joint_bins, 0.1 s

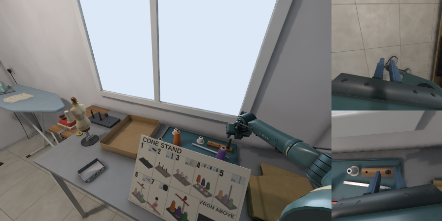R joints 38 59 -38 63 -128 58 31, 545 -591 922, 41 -26 -88, -52 -85 1, 34. L joints -19 12 3 31 -89 12 -57, 61 353 487, 21 -1 -98, 49 -86 12, 15. Torso joints 498. Base. Camera 115 -29 1450, 81 -28 -51, -33 -95 0

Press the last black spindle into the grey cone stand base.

127 125 127 123 127 124 127 78 128 128 128 128 128 128 128 35 128 128 128 128
